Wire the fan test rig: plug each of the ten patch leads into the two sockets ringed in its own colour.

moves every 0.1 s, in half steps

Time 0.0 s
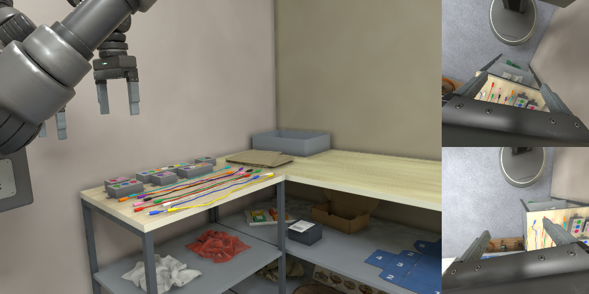C510 R438509446500600500422500562110e479438398 L379526478500600500422500562110e330423507

hold
B500500498
B500500492
B501500484
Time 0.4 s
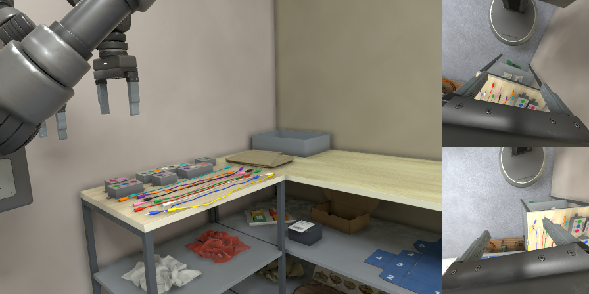C510 R438509446500600500422500563110e479438397 L379526478500600500422500563110e331423507

B502500476
B502500468
R502500499 B502500460
L502500499 B502500452
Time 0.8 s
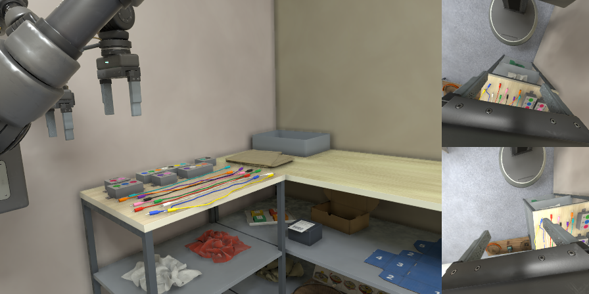C510 R442509437500600500429500570110e478438387 L387526475500600500429500570110e340423509

B503500446
R500500497 B503500440
R501500499 B504500434
B504500429
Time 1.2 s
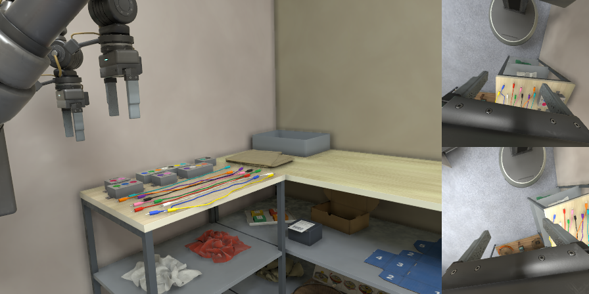C510 R448509421500600500442500582110e475438366 L400526469500600500442500582110e359423510

B504500425
B504500420
B505500417
R499500497 B505500414
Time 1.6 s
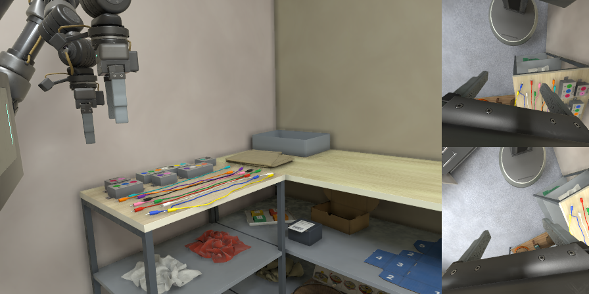C510 R450509400500600500463500593110e465438341 L415526457500600500462500593110e384423507

L501500498 B505500412
B505500411
B505500411
B505500411
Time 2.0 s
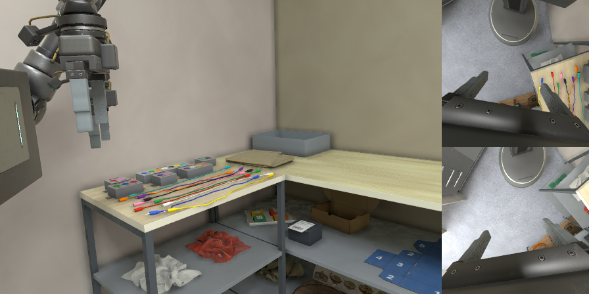C510 R448509376500600500487500599110e447438316 L428526440500600500487500599110e410423497

B505500413
B505500415
B505500417
B504500421
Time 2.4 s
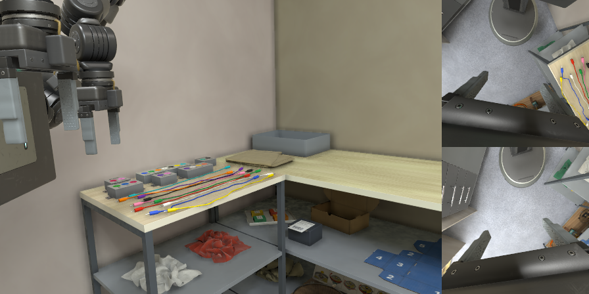C510 R440509355500600500511500599110e424438297 L435526422500600500511500599110e432423481

B504500424
B504500429
B504500436
L500500502 B503500442
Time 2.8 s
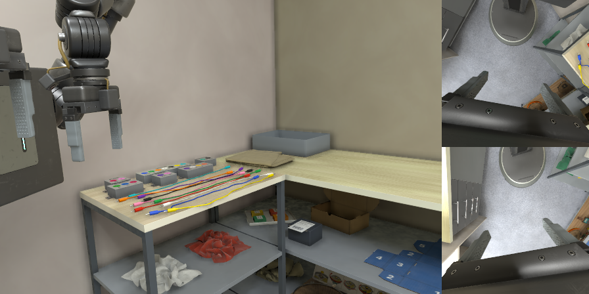C510 R431509341500600500528500596110e401438285 L438526408500600500528500596110e447423464

R501500502 B503500448
B503500455
R501500502 B503500463
L501500502 B502500470
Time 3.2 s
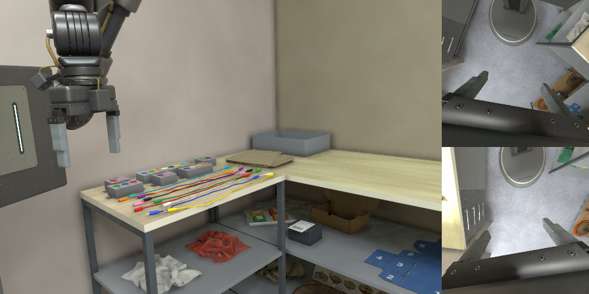C510 R422509332500600500542500591110e386438280 L439526396500600500542500591110e455423452

B501500478
B501500486
R499498503 L499498503
B503500501
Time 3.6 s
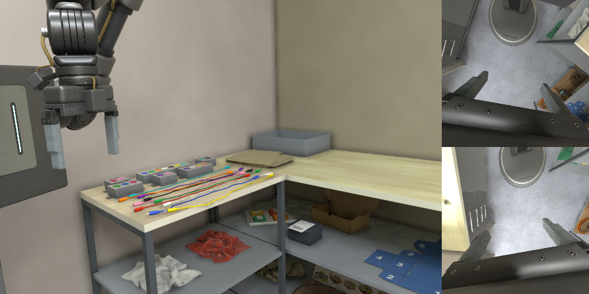C510 R419509329500600500545500589110e381438279 L439526394500600500545500589110e457423447

B507500507
R503500501 B514500513
B520500518
B526500522
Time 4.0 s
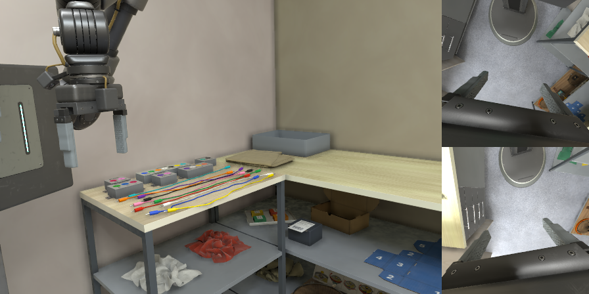C510 R428509329500600500541500591110e390438278 L444526394500600500541500591110e460423448

L504502500 B531501526
B537501531
R503500501 B542501535
B547501539
